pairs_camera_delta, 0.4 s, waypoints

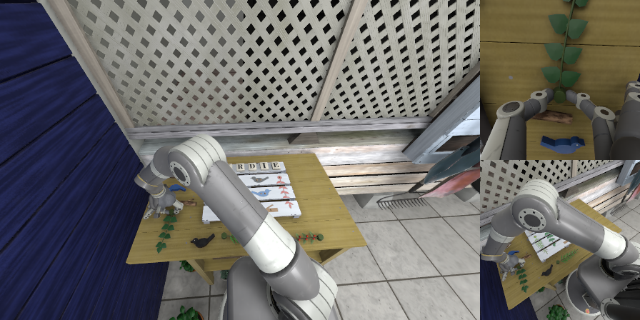R -360 269 837, 0 70 71, -100 3 -3, 19, tips 0 -23 175, 30 119 162, 0 19 178, -30 118 162. Base. Camera 811, 0 -70 -71

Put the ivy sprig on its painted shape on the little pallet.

position x=+0 y=-28 z=-29 grip=-15 thumb thumb_x=+0 thumb_y=+5 thumb_z=-1 index index_x=+0 index_y=-14 index_z=+9 middle middle_x=+0 middle_y=-7 middle_z=-2 ring ring_x=+0 ring_y=-11 ring_z=+8
